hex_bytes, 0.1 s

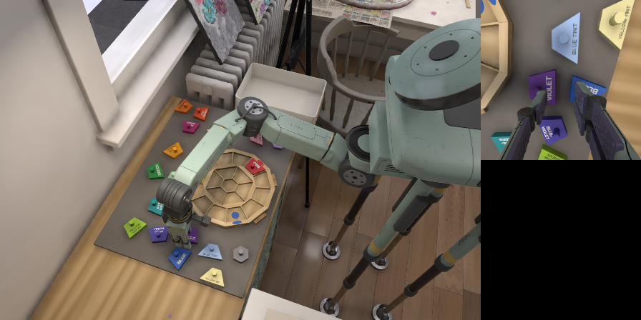R -147 1089 491, 1 100 0, -19 0 -98, 38. Base. Camera 1172, 1 82 58, 100 -2 0

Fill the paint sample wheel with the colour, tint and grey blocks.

7A48898377FF804740AFE800800800
